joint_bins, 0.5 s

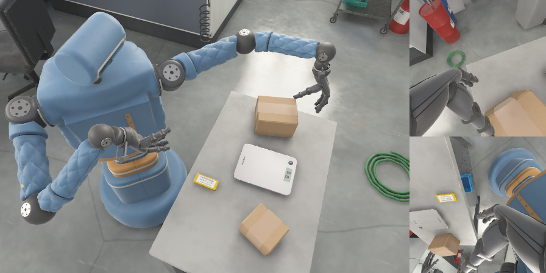R joints 85 8 -61 126 -99 74 26, 338 158 184, -3 99 -11, -20 -11 -97, 96, tips 17 -13 122, 29 106 123, 6 107 125, -18 107 121. L joints 66 103 -50 60 99 -86 23, 331 762 106, -11 -48 -87, -47 -75 47, 96, tips 17 13 122, 29 -106 123, 6 -107 125, -18 -107 121. Torso joints 201. Camera 864 92 940, -53 21 -82, 37 93 0

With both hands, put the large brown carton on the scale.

96 107 111 118 100 104 179 255 128 128 128 128 128 128 128 128 128 128 128 128 154 151 76 153 206 135 125 255 128 128 128 128 128 128 128 128 128 128 128 128 128
